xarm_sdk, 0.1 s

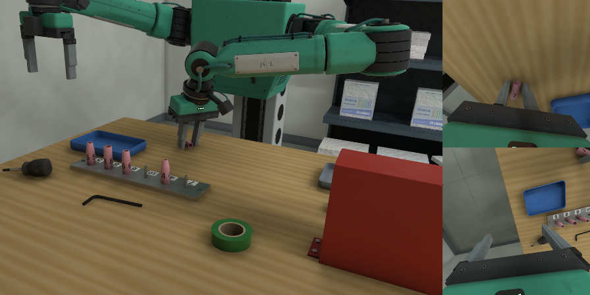R 690 -186 976, 0 0 -100, 0 100 0, 110. L 530 74 814, -13 -24 -96, 88 -47 0, 28. Camera 1299 543 1137, -84 -42 -35, -46 89 5
right.set_servo_cartesian([690.1, -186.5, 975.6, -180.0, -0.1, 179.9])
right.set_gripper_position(850)
left.set_servo_cartesian([530.5, 74.2, 814.3, -179.9, 15.6, 62.1])
left.set_gripper_position(214)

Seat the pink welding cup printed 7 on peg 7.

right.set_servo_cartesian([690.1, -186.4, 975.6, -180.0, -0.1, 179.9])
left.set_servo_cartesian([530.3, 74.0, 813.4, -179.9, 15.6, 62.1])
left.set_gripper_position(208)
